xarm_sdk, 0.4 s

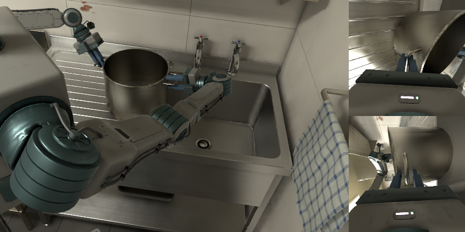R 639 186 458, -45 85 -28, 17 -23 -96, 30. L 477 447 448, 26 -48 -83, 51 -66 55, 9. Camera 22 -548 1197, 48 54 -69, 79 -61 7
right.set_servo_cartesian([639.2, 186.2, 458.4, -106.2, -2.1, 28.8])
right.set_gripper_position(231)
left.set_servo_cartesian([476.9, 447.3, 448.0, 146.8, 4.2, 34.9])
left.set_gripper_position(68)

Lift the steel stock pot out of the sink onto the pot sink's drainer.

right.set_servo_cartesian([653.5, 158.2, 464.6, -106.2, -2.0, 28.7])
left.set_servo_cartesian([463.9, 464.8, 450.2, 145.9, 9.2, 31.6])
left.set_gripper_position(0)
